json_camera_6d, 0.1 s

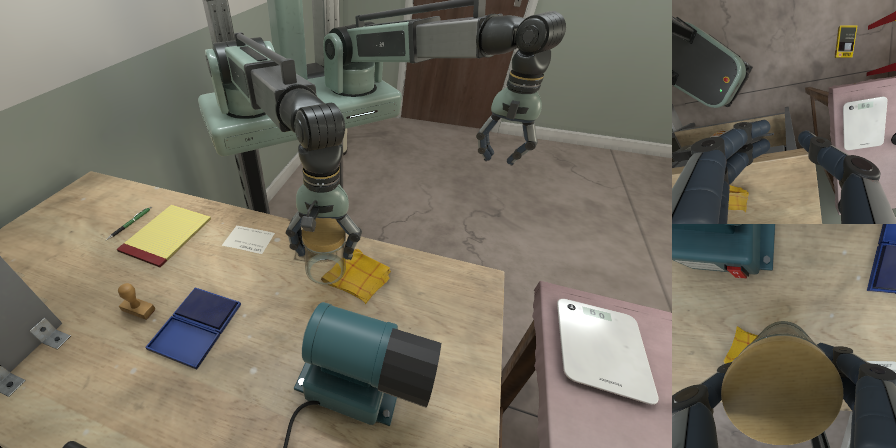R -23 47 681, 0 77 63, -98 -14 17, 71, tips 0 -47 146, 12 41 147, -12 42 146. L 363 -153 794, 2 75 66, 84 35 -42, 30, tips 0 24 146, 12 -23 147, -12 -23 147. Camera 1482, -2 -75 -67
{"right": {"position": [-0.023, 0.047, 0.681], "rotation": [-0.222, 0.619, -0.754, -0.975, -0.139, 0.173], "gripper": 0.071, "thumb": [0.000, -0.047, 0.146], "index": [0.012, 0.041, 0.147], "middle": [-0.012, 0.042, 0.146]}, "left": {"position": [0.363, -0.153, 0.794], "rotation": [0.549, -0.562, 0.619, 0.836, 0.353, -0.421], "gripper": 0.030, "thumb": [0.000, 0.024, 0.146], "index": [0.012, -0.023, 0.147], "middle": [-0.012, -0.023, 0.147]}}

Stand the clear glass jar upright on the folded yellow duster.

{"right": {"position": [0.029, 0.043, 0.704], "rotation": [-0.221, 0.621, -0.752, -0.975, -0.135, 0.176], "gripper": 0.056, "thumb": [0.000, -0.018, 0.141], "index": [0.012, 0.018, 0.143], "middle": [-0.012, 0.016, 0.142]}, "left": {"position": [0.363, -0.153, 0.794], "rotation": [0.549, -0.562, 0.619, 0.836, 0.353, -0.421], "gripper": 0.030, "thumb": [0.000, 0.024, 0.146], "index": [0.012, -0.023, 0.146], "middle": [-0.012, -0.023, 0.147]}}
